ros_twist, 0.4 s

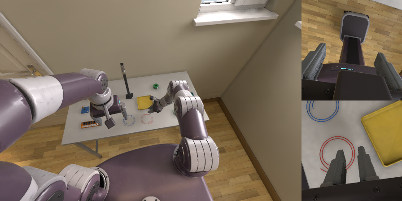R 518 -142 876, 20 57 -80, 95 -32 1, 25. L 277 75 1312, 0 0 -100, 0 -100 0, 94. Camera 11 -18 1794, 54 -14 -83, -25 -97 0

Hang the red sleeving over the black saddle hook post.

right_twist: {linear: {x: 0.003, y: 0.011, z: -0.014}, angular: {x: -0.16, y: 0.06, z: 0.00}}
right_gripper: {position: 0.025}
left_twist: {linear: {x: 0.000, y: 0.000, z: 0.000}, angular: {x: 0.00, y: 0.00, z: 0.00}}
left_gripper: {position: 0.094}
